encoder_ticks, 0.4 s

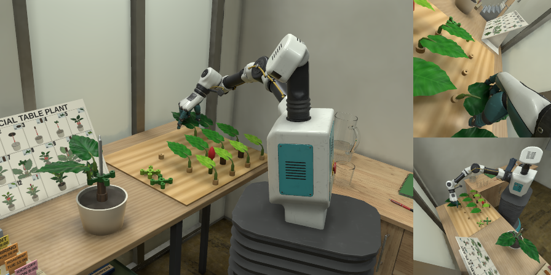R joints -47 125 56 11 61 68, 553 -506 91, 7 -5 -100, 57 82 0, 57, tips 15 -2 125, 15 96 126, 6 45 65, -10 43 57, -22 41 52. Torso joints 221. Base. Camera -66 1195 823, 27 -87 -40, -94 -32 6
1511,3469,2683,2172,2741,2825,57,15,-2,125,15,96,126,6,45,65,-10,43,57,-22,41,52,221,0,0,2048

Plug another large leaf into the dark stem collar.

1641,3482,2673,2069,2844,2903,42,15,5,126,15,90,127,6,44,65,-10,43,57,-21,41,52,221,0,0,2048
